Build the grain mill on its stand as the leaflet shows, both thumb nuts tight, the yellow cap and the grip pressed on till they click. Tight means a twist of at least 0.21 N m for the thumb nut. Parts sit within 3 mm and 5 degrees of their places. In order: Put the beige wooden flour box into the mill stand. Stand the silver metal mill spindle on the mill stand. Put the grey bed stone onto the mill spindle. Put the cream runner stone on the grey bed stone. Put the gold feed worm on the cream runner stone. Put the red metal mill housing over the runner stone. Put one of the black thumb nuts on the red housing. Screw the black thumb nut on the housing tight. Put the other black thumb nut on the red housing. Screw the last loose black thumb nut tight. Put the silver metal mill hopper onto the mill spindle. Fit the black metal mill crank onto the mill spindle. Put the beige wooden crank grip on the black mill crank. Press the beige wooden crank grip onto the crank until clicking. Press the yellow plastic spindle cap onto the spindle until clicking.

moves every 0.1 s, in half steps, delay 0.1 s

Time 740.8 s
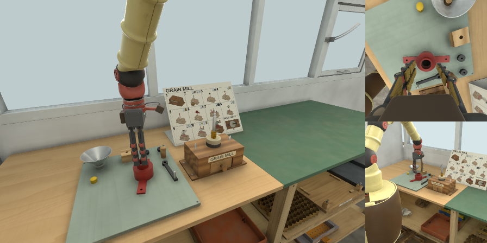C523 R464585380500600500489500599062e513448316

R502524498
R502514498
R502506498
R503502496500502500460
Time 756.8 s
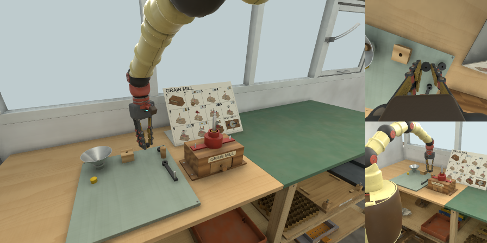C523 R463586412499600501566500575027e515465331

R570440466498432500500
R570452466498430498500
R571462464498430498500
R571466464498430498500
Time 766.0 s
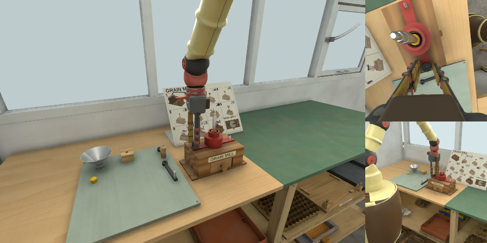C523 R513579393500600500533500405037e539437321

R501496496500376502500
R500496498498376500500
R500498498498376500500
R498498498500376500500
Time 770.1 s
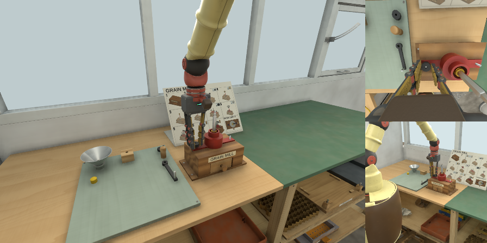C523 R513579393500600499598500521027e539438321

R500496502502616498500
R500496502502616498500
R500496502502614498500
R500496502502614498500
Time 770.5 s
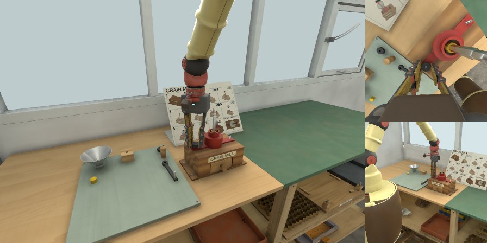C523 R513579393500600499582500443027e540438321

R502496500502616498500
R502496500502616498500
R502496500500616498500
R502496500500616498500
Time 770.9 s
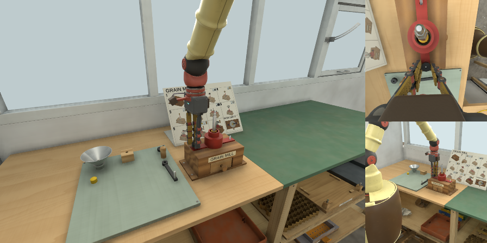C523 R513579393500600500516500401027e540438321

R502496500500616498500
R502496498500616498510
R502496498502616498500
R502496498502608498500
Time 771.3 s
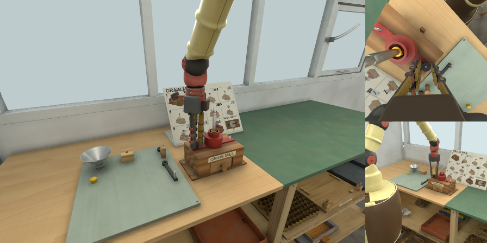C523 R513579393499600500448499415027e540438321

R502496498500570498500
hold
hold
R499496496500500500500
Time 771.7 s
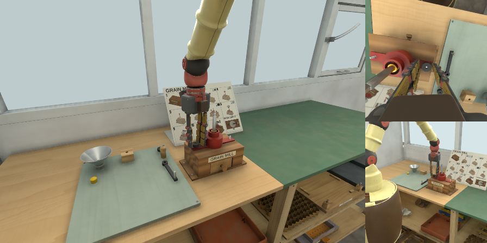C523 R513579393500600500418500443037e540438321

hold
hold
hold
R500496498502452500500
R500496498500404500500
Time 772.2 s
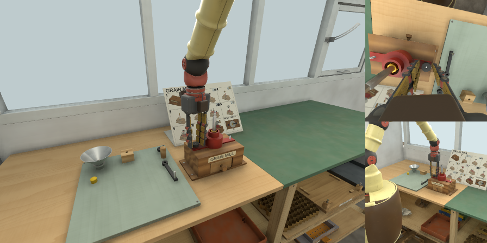C523 R513579393500600500419500442037e540438321

R500496498500378500500
R498496498500376502500
R501496496500374502500
R501496496500374502500
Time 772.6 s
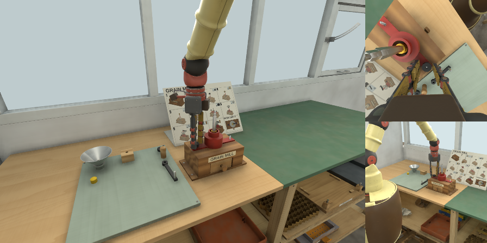C523 R513579393500600500478500402037e540438321

R501496496500376500500
R500496498500376500500
R498496498500376500500
R500496498500376502500
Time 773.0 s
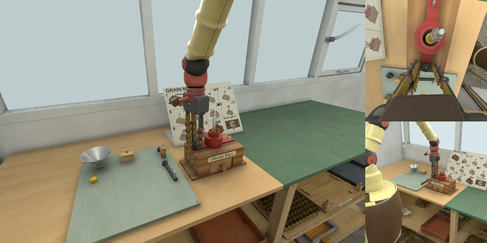C523 R513579393500600500561500421037e540438321

R501496496500376502500
R501496496500376500500
R501496496500376500500
R498496498500376500500
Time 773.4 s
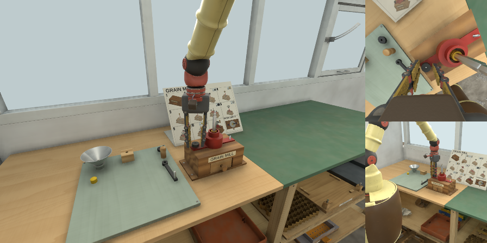C523 R513579393500600500600500496037e540438321

R500496498500376500500
R500498498500376500500
R501498496500376502500
R501496496500376502500
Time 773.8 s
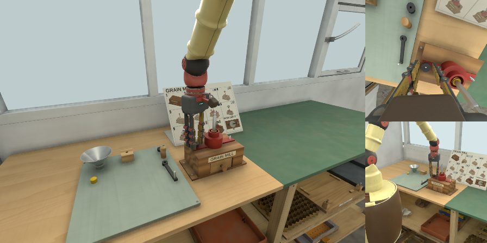C523 R513579393500600500560500580037e540438321

R501496496500376500500
R498496498500376500500
R498498498500376500500
R498496498500376500500
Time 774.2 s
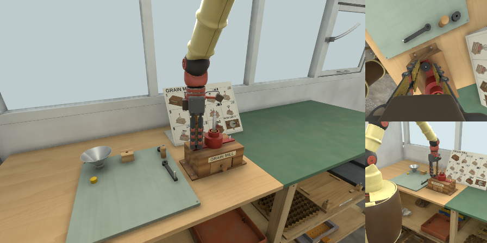C523 R513579393500600500477500597037e540438321

R501496496500376500500
R501496496500376502483
R501498496500376502500
R500496498500384502500
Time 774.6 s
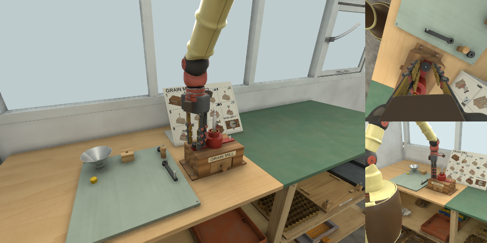C523 R513579393500600500416500555037e540438321

R500496498500424500500
R501496496500468500500
hold
hold
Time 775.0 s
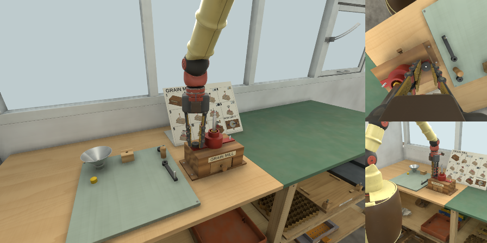C523 R513579394500600500400500502028e540438321

R501498494500500500492
hold
hold
R501496496500546500500
R501496496500592498500
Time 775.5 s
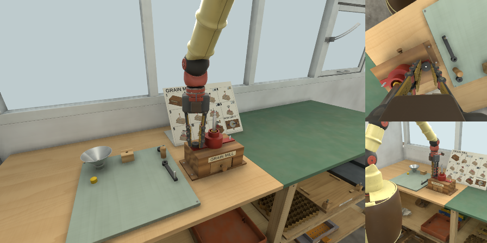C523 R513579394500600500401500511027e540438321

R501496496500616498500
R499496496500616498500
R499496496500614500500
R499496496500614500500
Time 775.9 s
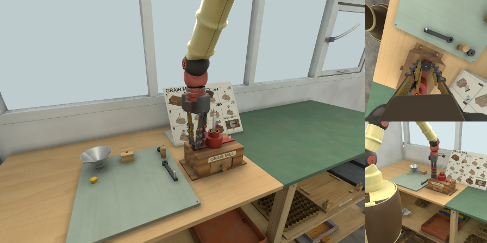C523 R513579393500600500432500573027e540438321

R499496496500616500500
R496496497500616500500
R496496497500616500500
R496496499500616500500
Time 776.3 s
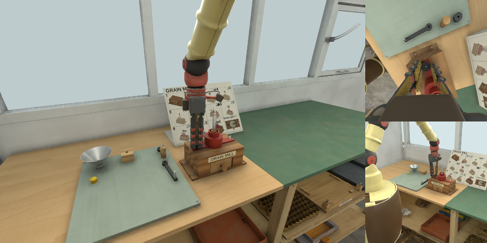C523 R513579393500600500505500600027e540438320

R496496499500616500500
R498496500502616500500
R498496500502614500500
R498496502502614498500
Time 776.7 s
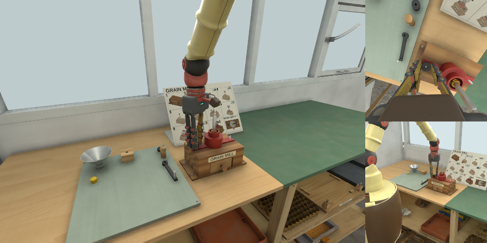C523 R513579393500600500576500565027e540439321

R498496502502616498500
R498496502502616498500
R500496502502616500500
R500496502502616500500
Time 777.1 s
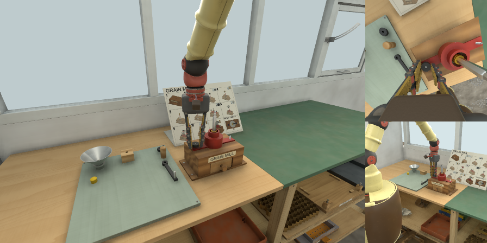C523 R513579393500600499598500480027e540439321

R500496502502616498500
R500496502502616498500
R502496502502614498500
R502496500502614498500
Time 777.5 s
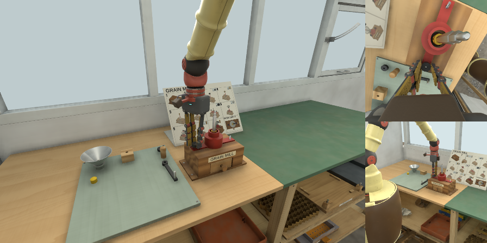C523 R513579393499600499561500421027e540439321

R502496500502616498500
R502496500502616498500
R502496500500616498500
R502496498500616498510
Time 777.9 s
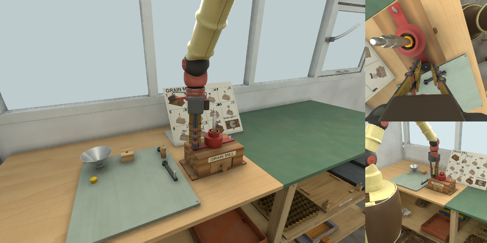C523 R513579393499600500475499403027e540439321

R502496498500616498500
R502494498500608498500
R502494498500570498500
R503494496500528498500
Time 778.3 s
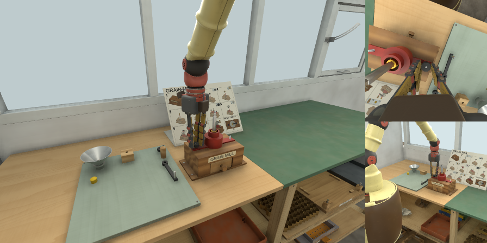C523 R513579393499600499419499442030e540439321

hold
hold
hold
hold
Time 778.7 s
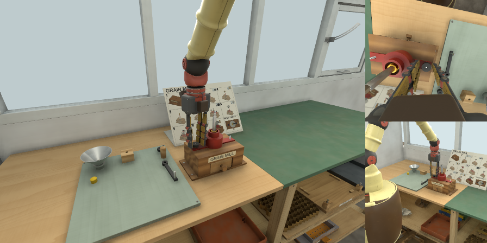C523 R513579393500600500418500443037e540439321

hold
R500496498502452500500
R500496498502404500500
R501496496500378500500
R499498496498376500500
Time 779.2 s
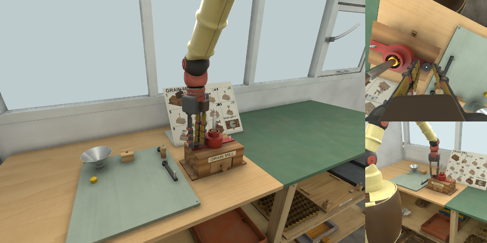C523 R513579393500600500448500414037e540438320

R498498498500376502500
R500496498500376502500
R503496496500376502500
R501496496500376500500
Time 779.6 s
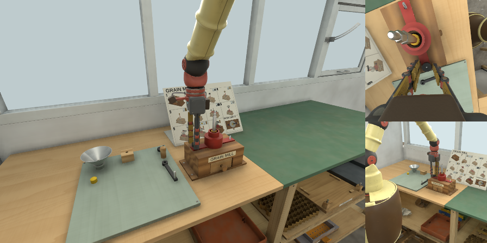C523 R513579393500600500532500405037e540438320

R499496496500376500500
R498496498500376500500
R500496498500376500500
R500498498500376500500
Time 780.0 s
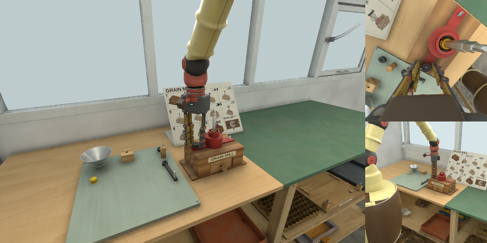C523 R513579393500600500593500463037e540439320

R501496496500376502500
R501496496498376502500
R501496496500376500500
R500498498500376500500
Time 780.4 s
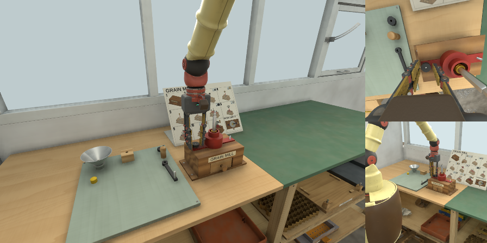C523 R513579393500600500588501547037e540439320

R498498498500376500500
R500496498500376500500
R501496496500376502500
R501496496500376502500
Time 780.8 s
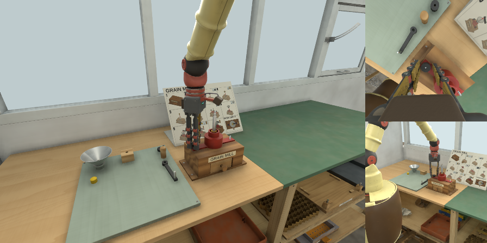C523 R513579393500600500531500595037e540439321

R501496496500376502500
R498496498500374500500
R498496498500376500500
R498498498500376500483
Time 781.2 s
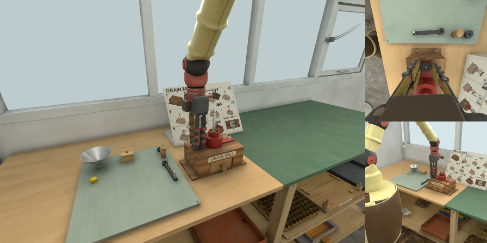C523 R513579393500600500447500585037e540439320

R501496496500376502500
R501496496500384502500
R501496496500424502500
R501498496500468500500
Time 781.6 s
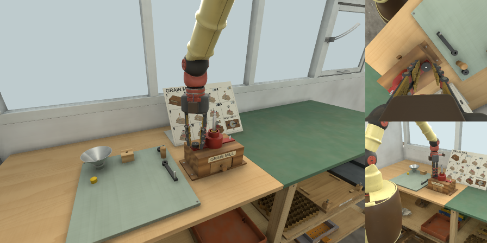C523 R513579393500600500400500508031e540439320

hold
R501496496
R501496496500502500492
hold
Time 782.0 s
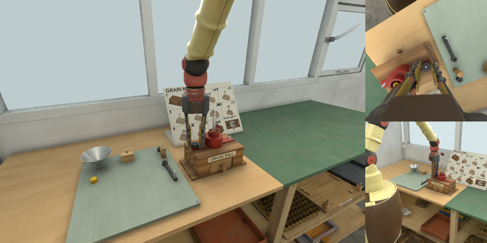C523 R513579393500600500400500503027e540439320

hold
R501496496500544500500
R501496496500590498500
R501496496500614498500
R501496496500614498500
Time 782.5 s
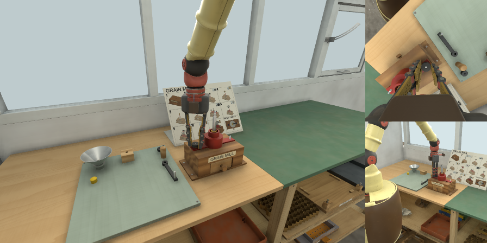C523 R513579393500600500405500531027e540439320

R501496496500614498500
R498496498500616498500
R498496498500616498500
R498496498500616500500
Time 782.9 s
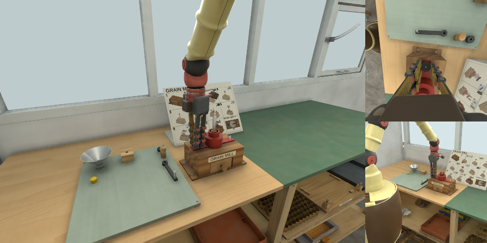C523 R513579393500600500457500590027e540439320

R498496498500614500500
R498496498502614500500
R498496498502616500500
R498496500502616500500
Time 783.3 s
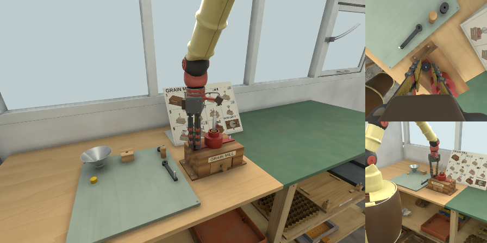C523 R513579393500600500544500590027e540439320

R498496500502616498500
R498496500502616498500
R498496500502616498500
R500496500502614500500
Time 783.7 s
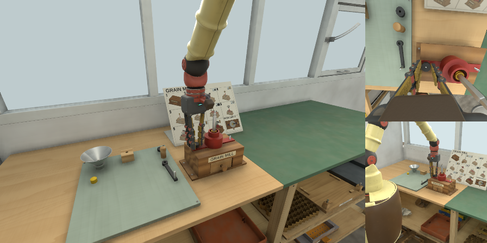C523 R513579393500600500595500530027e540439320

R500496500502614500500
R500496500502616498500
R500496500502616498500
R500496500502616498500
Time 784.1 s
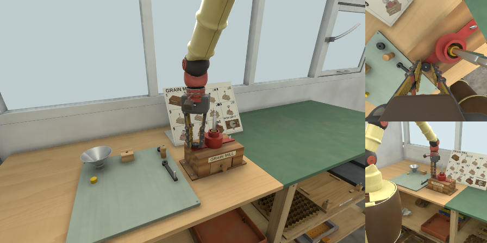C523 R513579393500600500592500461027e540439320

R500496500500616498500
R502496500500616498500
R502496500502614498500
R502496500502614498500
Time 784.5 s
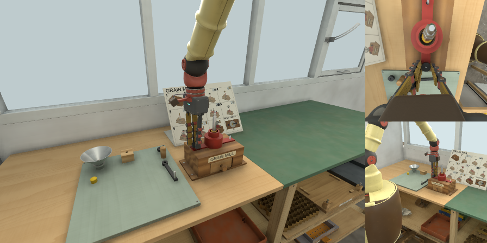C523 R513580393500600500526500403027e540439320

R502496500502616498500
R502496498502616498510
R502496498502616498500
R502496498502608498500
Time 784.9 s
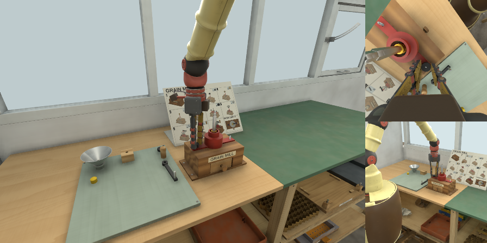C523 R513580393500600500448499415027e540439320

R502496498502570498500
R500496498500528498500
hold
R498496498500500500500
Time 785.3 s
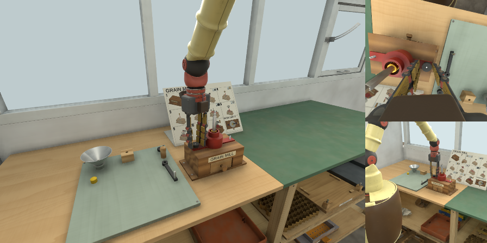C523 R513580393500600500418500443037e540439320

hold
hold
R501496496
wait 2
R501496496500452500500
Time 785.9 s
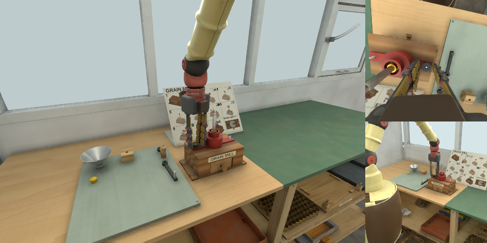C523 R513580393500600500418500443037e540439320

R500496498500404500500
R498496498500378502500
R498496498500376502500
R501496496500376502500
